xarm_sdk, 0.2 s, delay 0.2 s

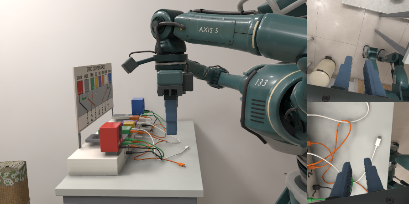R 393 -320 164, 2 -7 -100, -98 -20 -1, 23. L 364 330 242, 0 0 -100, 0 -100 0, 22. Base. Camera 336 993 392, 10 -99 -14, -100 -9 -3
right.set_servo_cartesian([392.9, -319.9, 164.1, -179.6, -4.4, -78.4])
right.set_gripper_position(177)
left.set_servo_cartesian([364.3, 329.7, 241.8, 179.9, -0.1, 0.1])
left.set_gripper_position(166)
base.move(0.0, 0.0, 0.0)

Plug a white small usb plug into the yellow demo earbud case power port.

right.set_servo_cartesian([343.4, -317.3, 163.4, -179.7, -1.7, -105.4])
left.set_servo_cartesian([364.3, 329.6, 241.7, 179.9, -0.1, 0.1])
base.move(0.2, 0.0, 0.0)
